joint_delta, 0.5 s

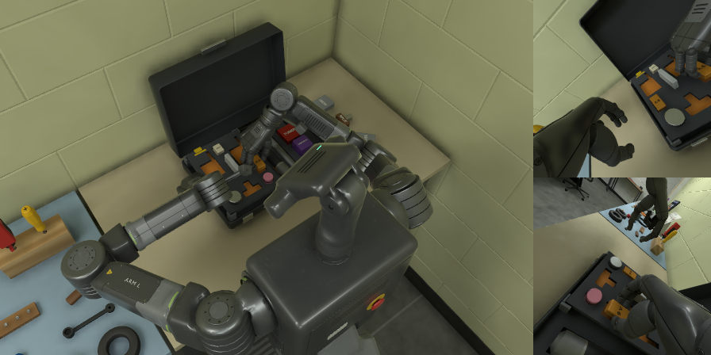R joints 42 30 -29 89 77 -94 -56, 463 -163 95, -1 0 -100, 0 100 0, 21, tips 15 28 124, 23 64 125, 6 64 126, -10 43 56, -22 42 51. L joints 76 31 -84 125 41 -96 89, 405 57 152, 0 0 -100, -100 -1 0, 38, tips 15 -20 124, 24 -73 125, 7 -73 125, -10 -40 65, -21 -39 60. Torso joints 353. Base. Camera -258 328 1268, 46 -33 -82, -59 -81 0

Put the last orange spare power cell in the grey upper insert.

R504497496487505496479485t502520493i499490497m500489496r500500500l501499501 L500500500500500500500499t500500500i500500500m500501500r500500500l501500500 B500500500
